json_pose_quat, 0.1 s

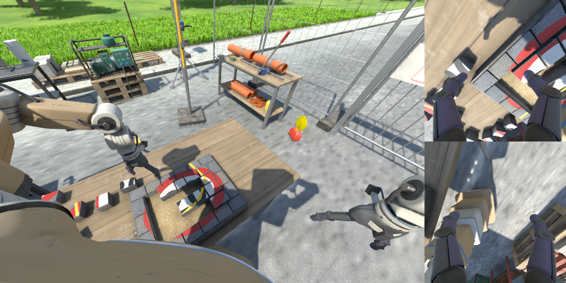R 307 -296 1007, 0 0 -100, -14 -99 0, 126, tips 0 -74 146, 0 74 147. L 289 416 922, 0 -1 -100, 18 -98 1, 105, tips 0 61 146, 0 -60 147. Base. Camera 91 29 1483, 64 24 -73, 35 -94 0
{"right": {"position": [0.307, -0.296, 1.007], "rotation": [0.000, -0.998, 0.070, 0.000], "gripper": 0.126, "thumb": [0.000, -0.074, 0.146], "index": [0.000, 0.074, 0.147]}, "left": {"position": [0.289, 0.416, 0.922], "rotation": [0.003, 0.996, 0.089, 0.000], "gripper": 0.105, "thumb": [0.000, 0.061, 0.146], "index": [0.000, -0.060, 0.147]}, "base": [0.000, 0.000, 0.000]}

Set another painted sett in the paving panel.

{"left": {"position": [0.268, 0.474, 0.915], "rotation": [0.004, 0.964, 0.265, 0.000], "gripper": 0.106, "index": [0.000, -0.061, 0.146]}}
